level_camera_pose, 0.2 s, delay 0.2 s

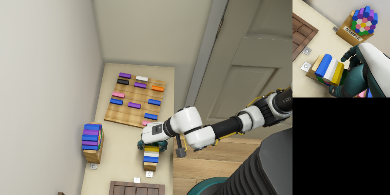R 40 953 380, -1 100 -5, -100 0 7, 43, tips 15 7 124, 15 86 126, 6 44 70, -10 41 62, -22 40 56. Camera 1040, 2 85 53, 100 -2 0
R510738345499600495400500507043t500500500i500500500m500500500r500500500l500500500

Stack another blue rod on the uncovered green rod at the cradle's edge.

R510731348499600495400500507042i500501500m500500503r500500503l501500502
